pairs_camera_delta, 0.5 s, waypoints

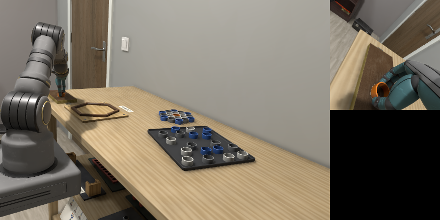R -502 -80 1312, -9 95 28, -19 -30 94, 26, tips 12 20 104, 18 58 105, 3 58 105. Base. Camera 374, 10 -95 -28

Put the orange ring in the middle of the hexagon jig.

position x=+16 y=+3 z=+14 rotation rx=-0.2 ry=+0.0 rz=+0.0 grip=-15 thumb thumb_x=+3 thumb_y=+23 thumb_z=-8 index index_x=-1 index_y=-14 index_z=-4 middle middle_x=+1 middle_y=-8 middle_z=-2 | base forward=+0 left=+0 turn_left=+0.0
